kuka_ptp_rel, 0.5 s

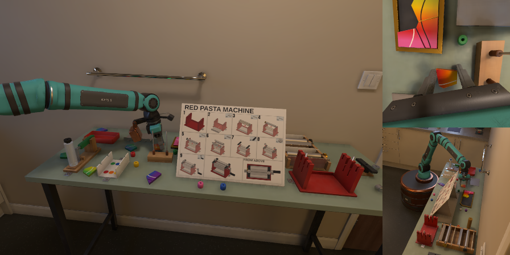R joints 65 22 82 -8 64 -144, 400 -786 870, -3 -25 -97, -99 14 -1, 49. Base. Camera -455 -662 1343, 87 -28 -41, -29 -96 3

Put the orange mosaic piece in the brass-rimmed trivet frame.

PTP_REL {A1 0.08, A2 0.44, A3 -7.73, A4 1.07, A5 4.09, A6 31.81}
GRIP(45.4)
